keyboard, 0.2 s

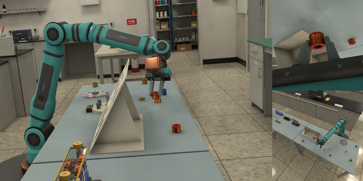R 59 398 1588, -22 81 -54, 92 0 -39, 33. Base. Camera 488, -2 23 97, 100 8 0

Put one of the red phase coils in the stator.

> a26 r4 w39 x10
